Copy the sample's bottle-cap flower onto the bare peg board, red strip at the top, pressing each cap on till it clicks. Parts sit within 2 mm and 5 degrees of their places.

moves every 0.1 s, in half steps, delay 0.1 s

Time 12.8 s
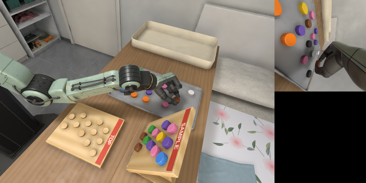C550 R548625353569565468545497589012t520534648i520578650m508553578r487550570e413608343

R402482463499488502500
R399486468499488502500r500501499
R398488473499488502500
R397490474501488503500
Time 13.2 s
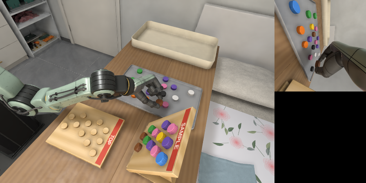C550 R524620345572565475535497594013t520534648i520578650m508554576r487551567e399617339

R395494478501488503500
R396496481499488502500
R395498482499488502500
R393500486501488503500
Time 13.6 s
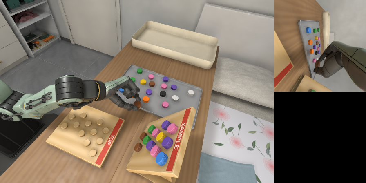C550 R501618340574565482526497597013t520534648i520578650m508554576r487551567e384624337

R394502488501488503500
R394502488499488502500
R394506488499488502500
R394510488501488503500
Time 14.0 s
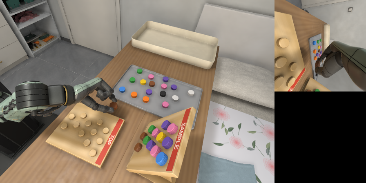C550 R480618338575565488518497598013t520534648i520578650m508554576r487551567e368628338

R396512489501488503500
R396516489501488503500
R400522490501488503500
R406528488499488502500
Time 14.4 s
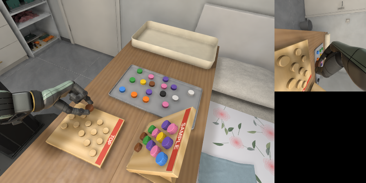C550 R454620336576565496508497600013t520534648i520578650m508554576r487551567e352629344

R428530489499490502500
R456528493
R479522497501498503500
R492516498
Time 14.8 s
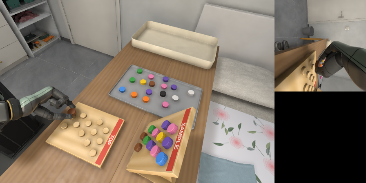C550 R438626334576565502501497600013t520534648i520578650m508554576r487551567e343629352

R497510498
R498504499499500502500
hold
hold
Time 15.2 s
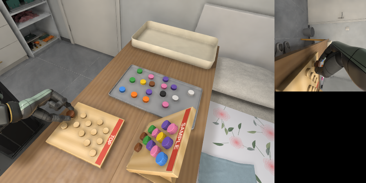C550 R436628334575566502500497600013t520534648i520578650m508554576r487551567e342629354

Ri502487497
R501506498t501506499i501494499
R501512498t500499500i500499500
R501516498i500500499
R500518500i500501500
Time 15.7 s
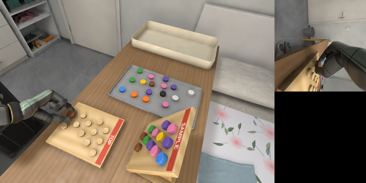C550 R436630333575566502500497600014t520533649i520578650m508554576r487551567e341629354

R500512500t500500499i500501500
R500504500t500499500i500501500
Rt500496500i499503500
R500496500498500499500
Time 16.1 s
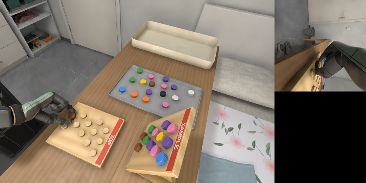C550 R436632333575566502500497600016t520532648i520580650m508554576r487551567e341628355

R499486502491500500500
R498476499487500499500t500499500i500501500m500499503r500499502
R498476483481500501500i500501500m500499507r500498506
R496484466479500500500m500498509r500499508
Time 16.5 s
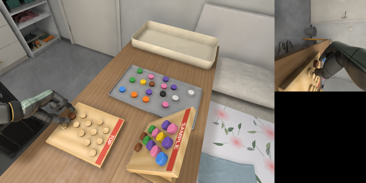C550 R436629333576565498500503600021t519528648i520583650m508553577r487551567e341628354

R496494466488500500500m500500507r500499507
R497504477m499500506r500499506
R499518490m499500503r500499504
R500528500m500500503
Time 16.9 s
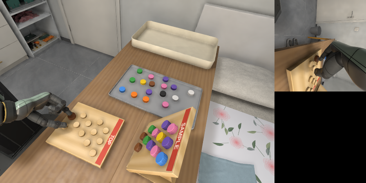C550 R435628326575565492500512599021t519528648i520584650m508552586r487549577e344629352

R499524502m500501502r500500501
R501522498498500503500i500502500
R501520498
hold
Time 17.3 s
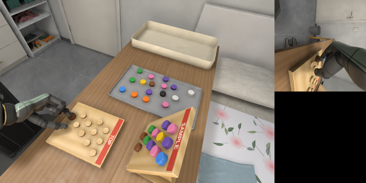C550 R435629327577563493500511599020t519528648i520582650m508552589r487549579e343629353

R500516500t500499500i499504501
R500502500i499505501
R506484506
R527470529499506502500i499505501
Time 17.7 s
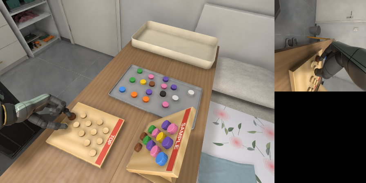C550 R435629326577564493500511599021t519528648i520583649m508552590r487549579e343629352

R550466554501512498500i500501500
R560476564504512497500i500498499
R560486564505512496500
R561492562506512494500i500499500
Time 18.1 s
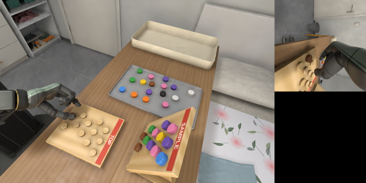C550 R445623336575565488507510599023t519527648i520587650m508553590r487549579e344629349

R560496564506512494500
R562500565507512495500
R563504568508512493500
R565506569507514492500
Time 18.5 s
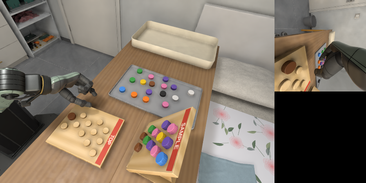C550 R459622349575564482518507598023t519527648i520586650m508553590r487549579e346629346

R568508571506514494500
R572514575507514495500
R574524576508514493500
R567532572508514493500
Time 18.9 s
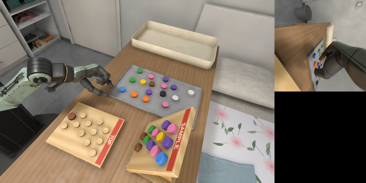C550 R474624365574562476530502595023t519527648i520586650m508553590r487549579e353629345

R549532555505510496500
R528528532504504497500
R513524514504500497500
R505516503
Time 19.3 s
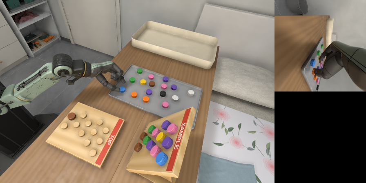C550 R485631376573562472538498593023t519527648i520586650m508553590r487549579e359629346

R502508501501500498500
hold
hold
R501514498i500499500
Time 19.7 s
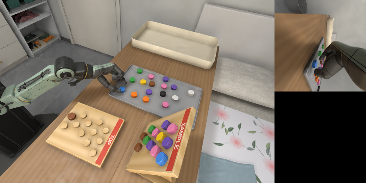C550 R486633377574561472538497593023t519527648i520586650m508553590r487549579e358629346

R501526498t500503500i500496500
R499518497t500507500i500495500
R498506499t500509500i500495500
Rt500503500i500495500
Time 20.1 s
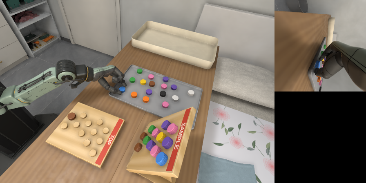C550 R486637377574561472538497593019t519530648i520583650m508552590r487549579e357629346

Rt500503500i500494500
Ri501495499m500500499
Rt501509498i501491497m500500496r500500497
R501498498t502514496i502487496
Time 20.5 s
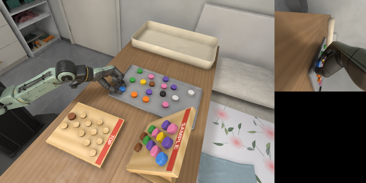C550 R486637377574561472538497593014t519533649i520579651m508553589r487549579e356629346

R498486495i502489497m500500496r500500496
R496470486500502500500t502512497m500500496r500500497
R491460463500508500500t501507499i501493499m500500496r500500497
R485458437500512500500t500505499i500495499m500500496r500500497
